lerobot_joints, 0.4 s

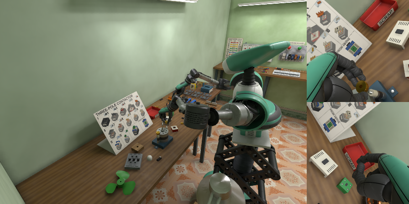R joints 56 52 -37 122 57 -86 31, 492 -167 999, 0 -1 -100, 94 34 0, 0, tips 33 78 94, 29 110 121, 5 40 64, -10 37 58, -22 37 55. L joints 122 54 -120 122 64 -51 57, 491 129 945, 1 4 -100, -93 37 0, 16, tips 15 -29 125, 25 -61 126, 6 -59 125, -10 -43 56, -22 -42 51. Torso joints 242. Base. Camera 112 1028 1578, 42 -79 -44, -89 -45 -4
{"right_j1.pos": 55.9, "right_j2.pos": 52.2, "right_j3.pos": -36.8, "right_j4.pos": 121.9, "right_j5.pos": 57.0, "right_j6.pos": -86.2, "right_j7.pos": 30.6, "right_grip.pos": 0, "right_thumb_x.pos": 33.2, "right_thumb_y.pos": 78.2, "right_thumb_z.pos": 94.3, "right_index_x.pos": 29.2, "right_index_y.pos": 110.1, "right_index_z.pos": 121.4, "right_middle_x.pos": 5.4, "right_middle_y.pos": 40.0, "right_middle_z.pos": 64.1, "right_ring_x.pos": -9.8, "right_ring_y.pos": 37.4, "right_ring_z.pos": 58.3, "right_little_x.pos": -22.1, "right_little_y.pos": 37.2, "right_little_z.pos": 54.6, "left_j1.pos": 121.9, "left_j2.pos": 53.9, "left_j3.pos": -120.2, "left_j4.pos": 122.1, "left_j5.pos": 63.9, "left_j6.pos": -51.5, "left_j7.pos": 56.8, "left_grip.pos": 16, "left_thumb_x.pos": 14.9, "left_thumb_y.pos": -29.5, "left_thumb_z.pos": 124.6, "left_index_x.pos": 24.7, "left_index_y.pos": -61.3, "left_index_z.pos": 125.9, "left_middle_x.pos": 6.4, "left_middle_y.pos": -59.4, "left_middle_z.pos": 124.8, "left_ring_x.pos": -10.0, "left_ring_y.pos": -42.8, "left_ring_z.pos": 55.6, "left_little_x.pos": -21.8, "left_little_y.pos": -41.8, "left_little_z.pos": 51.1, "t1.pos": 241.6, "forward.pos": 0.0, "left.pos": 0.0, "turn_left.pos": 0.0}

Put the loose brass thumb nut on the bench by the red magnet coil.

{"right_j1.pos": 55.8, "right_j2.pos": 52.3, "right_j3.pos": -36.8, "right_j4.pos": 122.0, "right_j5.pos": 56.9, "right_j6.pos": -86.1, "right_j7.pos": 30.6, "right_grip.pos": 0, "right_thumb_x.pos": 33.1, "right_thumb_y.pos": 78.3, "right_thumb_z.pos": 94.1, "right_index_x.pos": 29.2, "right_index_y.pos": 110.3, "right_index_z.pos": 121.3, "right_middle_x.pos": 5.3, "right_middle_y.pos": 40.0, "right_middle_z.pos": 64.3, "right_ring_x.pos": -9.8, "right_ring_y.pos": 37.2, "right_ring_z.pos": 58.2, "right_little_x.pos": -22.0, "right_little_y.pos": 37.2, "right_little_z.pos": 54.5, "left_j1.pos": 116.9, "left_j2.pos": 33.1, "left_j3.pos": -114.7, "left_j4.pos": 111.3, "left_j5.pos": 63.2, "left_j6.pos": -77.8, "left_j7.pos": 101.1, "left_grip.pos": 1, "left_thumb_x.pos": 15.9, "left_thumb_y.pos": -40.5, "left_thumb_z.pos": 121.6, "left_index_x.pos": 22.9, "left_index_y.pos": -52.8, "left_index_z.pos": 123.8, "left_middle_x.pos": 6.3, "left_middle_y.pos": -55.6, "left_middle_z.pos": 123.0, "left_ring_x.pos": -10.2, "left_ring_y.pos": -42.2, "left_ring_z.pos": 56.0, "left_little_x.pos": -21.2, "left_little_y.pos": -41.1, "left_little_z.pos": 51.4, "t1.pos": 242.3, "forward.pos": 0.0, "left.pos": -0.1, "turn_left.pos": 0.0}
